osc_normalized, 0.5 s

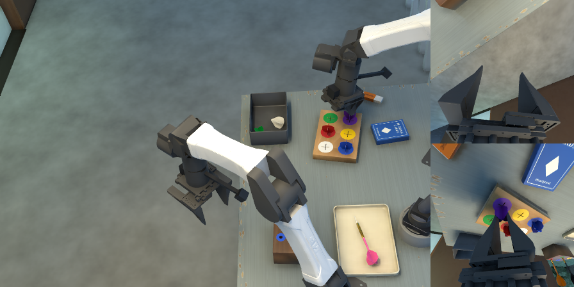R 326 -222 61, 6 17 -98, -94 35 0, 18. L 399 299 128, -1 6 -100, 10 99 6, 75. Camera -246 841 1323, 49 -45 -75, -77 -62 -13

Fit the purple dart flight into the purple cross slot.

[-0.003, -0.001, -0.039, 0.001, -0.004, 0.002, 0.54, 0.000, 0.000, 0.000, 0.000, 0.000, 0.000, -1.00]
